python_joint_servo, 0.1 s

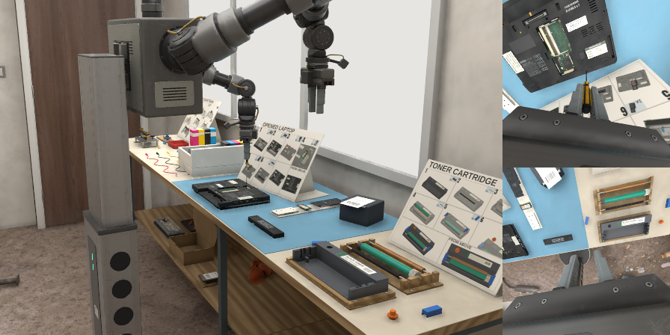R joints 128 40 -123 123 -69 20 -12, 448 -291 1242, 0 0 -100, 0 -100 0, 30. L joints 72 38 -94 69 -71 -8 84, 568 366 955, 0 0 -100, 59 81 0, 14. Torso joints 931. Base. Camera -498 -1609 1457, 47 85 -24, 88 -48 0
right.servo_j([2.234, 0.701, -2.151, 2.144, -1.203, 0.347, -0.205])
right.gripper.move(0.030)
left.servo_j([1.263, 0.661, -1.638, 1.202, -1.239, -0.135, 1.468])
left.gripper.move(0.014)
torso.move(0.931)
base.move(0.000, 0.000, 0.000)

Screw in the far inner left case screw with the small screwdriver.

right.servo_j([2.234, 0.700, -2.151, 2.141, -1.203, 0.348, -0.206])
left.servo_j([1.301, 0.659, -1.731, 1.222, -1.188, -0.090, 0.954])
left.gripper.move(0.000)
